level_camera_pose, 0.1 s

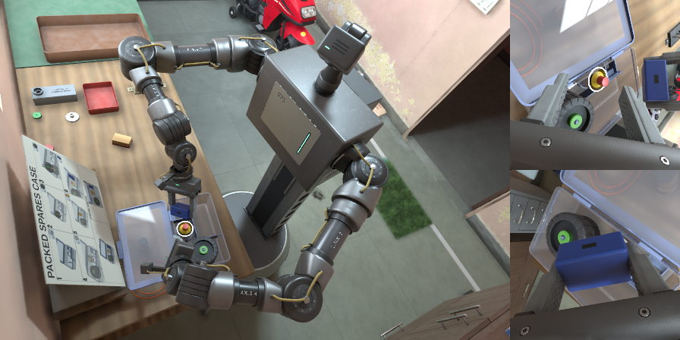R 22 986 469, 15 85 -51, -87 36 33, 61. L 7 975 338, -19 75 63, 23 -59 78, 56. Base. Camera 1169, 21 81 55, 97 -26 0
R506747367515585449413536533061 L502744335481575563523441578056 B500500500

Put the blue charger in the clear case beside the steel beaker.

R506746367515585449413536533052 L502737344500570571507429570056
